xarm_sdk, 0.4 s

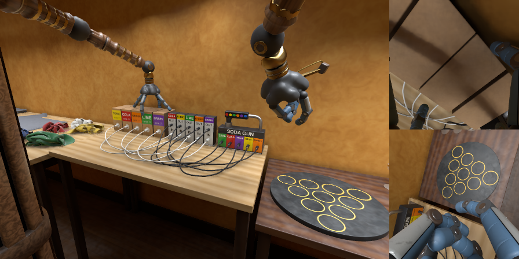R 485 -647 279, 48 -34 -81, -66 47 -58, 0, tips 0 22 146, 17 0 179, 0 -24 104, -18 0 179. L 869 206 171, 3 -1 -100, 100 0 3, 177, tips 0 99 179, 146 0 157, 0 -97 179, -146 0 158. Base. Camera -224 -607 429, 87 39 -29, 41 -91 1
right.set_servo_cartesian([484.8, -647.4, 278.6, -144.3, 0.0, -125.3])
right.set_gripper_position(0)
right.move_thumb(0.0, 21.5, 146.5)
right.move_index(17.1, 0.3, 178.7)
right.move_middle(0.0, -24.5, 104.2)
right.move_ring(-17.5, 0.1, 178.5)
left.set_servo_cartesian([869.0, 206.1, 170.5, 178.2, 0.3, 90.1])
left.set_gripper_position(769)
left.move_thumb(0.0, 98.9, 178.9)
left.move_index(146.3, -0.1, 157.2)
left.move_middle(-0.1, -97.4, 178.7)
left.move_ring(-146.0, -0.3, 157.6)
base.move(0.0, 0.0, 0.0)

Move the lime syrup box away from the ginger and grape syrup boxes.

right.set_servo_cartesian([485.0, -647.3, 278.7, -144.2, 0.1, -125.2])
right.move_thumb(0.0, 28.6, 134.9)
right.move_index(17.0, 0.2, 178.2)
right.move_middle(0.0, -25.5, 111.4)
right.move_ring(-16.9, 0.2, 177.9)
left.set_servo_cartesian([865.0, 206.0, 163.4, 179.9, 0.0, 90.1])
left.set_gripper_position(713)
left.move_thumb(0.0, 96.4, 178.5)
left.move_index(146.8, -0.1, 156.5)
left.move_middle(-0.1, -97.9, 179.4)
left.move_ring(-146.0, -0.3, 157.8)
